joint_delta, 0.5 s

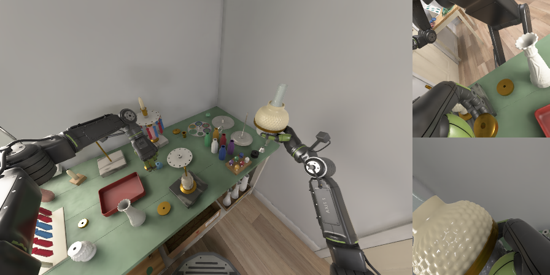R joints 8 27 7 110 -126 37 -116, 563 -253 291, 56 82 -11, 83 -56 0, 72, tips 15 5 124, 23 91 125, 5 93 125, -10 43 56, -22 41 51. L joints 79 43 -91 66 121 -94 -114, 471 262 153, -1 -1 -100, 70 71 -1, 32, tips 15 -23 124, 24 -70 125, 6 -70 125, -10 -42 56, -22 -42 51. Torso joints 453. Base. Head 1 43. Camera 108 1 667, 73 1 -68, 1 -100 0

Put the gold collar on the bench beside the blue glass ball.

R501501501503498502503485t506556483i497469497m501469493r499499500l500500500 L418453487414475559424485t501485497i499508498m500507498r500500500l501500500 B500500500 E500500
